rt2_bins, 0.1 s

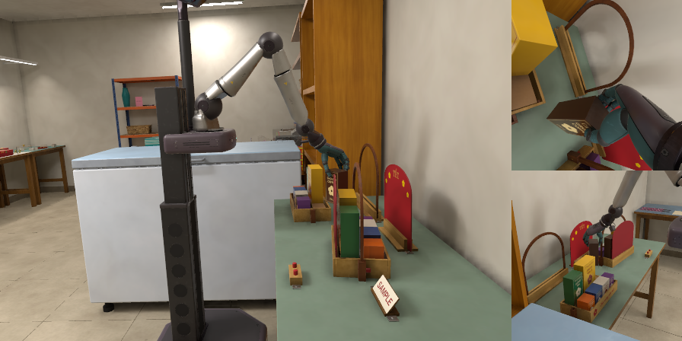R 583 13 226, 20 -28 -94, 82 57 0, 50, tips 16 14 124, 21 79 126, 4 79 125, -12 78 121, -28 74 109. Base. Camera 386 -1546 523, -9 98 -17, 100 8 -5

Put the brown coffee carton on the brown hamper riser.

0 122 137 127 129 130 113 163 128 128 128 128 128 128 128 128 128 128 128 128 128 128 128 128 128 128
